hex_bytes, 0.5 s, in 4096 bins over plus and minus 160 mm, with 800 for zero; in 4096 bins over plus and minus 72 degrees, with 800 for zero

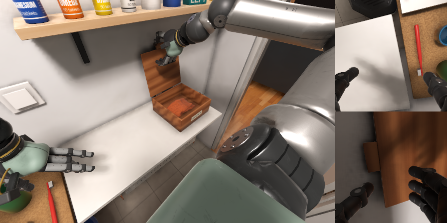R -37 227 618, -56 53 64, 36 85 -39, 53, tips 0 -36 145, 23 35 146, 0 34 146, -23 35 146. L -317 395 149, 4 100 2, -92 4 -39, 100, tips 0 60 145, 23 -103 129, 0 -58 147, -23 -102 129. Base. Camera 1367, 0 69 72, 100 0 0

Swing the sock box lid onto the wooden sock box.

7EC87B97E7EE7ED801930800800800800800800800800800800800800800800800800800800344800800800800800800800800800800800800800800800
